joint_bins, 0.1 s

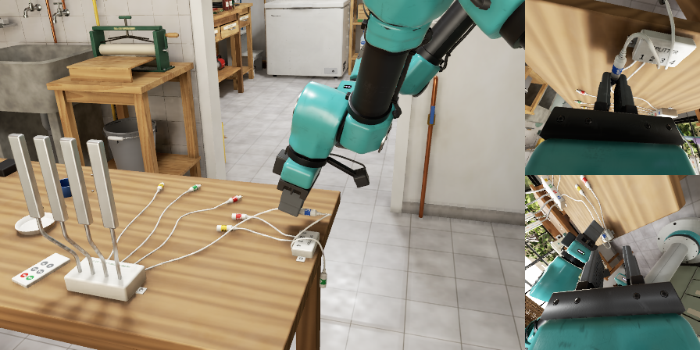R joints 17 30 113 -140 -44 -31, 601 -238 974, 16 70 -70, -25 -66 -71, 32. L joints -31 51 107 -59 31 94, 627 -79 894, 30 1 -95, -19 98 -5, 10. Camera 262 595 1300, 48 -77 -41, -86 -52 -4

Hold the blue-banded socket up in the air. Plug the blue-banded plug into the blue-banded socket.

128 128 128 128 128 128 87 129 131 129 121 128 136 1
